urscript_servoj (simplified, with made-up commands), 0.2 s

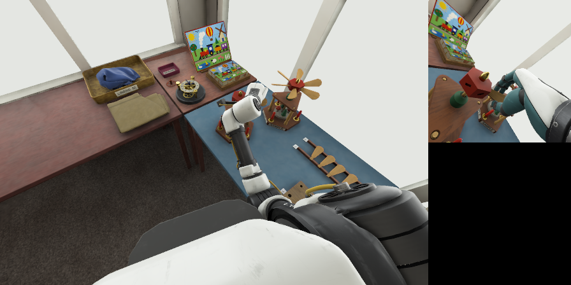R joints 12 4 101 -41 -62 36, 529 -369 234, 32 -41 -86, 72 -49 50, 22, tips 15 26 124, 24 62 125, 6 65 125, -10 43 56, -22 41 51. Torso joints 442. Base. Camera 59 -26 732, 52 -18 -83, -32 -95 0
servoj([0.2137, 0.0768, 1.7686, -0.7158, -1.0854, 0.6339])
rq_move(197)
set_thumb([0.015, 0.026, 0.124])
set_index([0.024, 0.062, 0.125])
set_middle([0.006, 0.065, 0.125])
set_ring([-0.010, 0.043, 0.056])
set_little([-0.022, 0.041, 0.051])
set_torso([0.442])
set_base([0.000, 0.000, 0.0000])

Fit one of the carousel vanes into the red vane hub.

servoj([0.2139, 0.0783, 1.7680, -0.7139, -1.0853, 0.6318])
rq_move(181)
set_thumb([0.015, 0.022, 0.124])
set_index([0.024, 0.066, 0.125])
set_middle([0.006, 0.069, 0.125])
set_ring([-0.010, 0.042, 0.056])
set_little([-0.021, 0.041, 0.051])
set_base([0.000, 0.000, 0.0002])
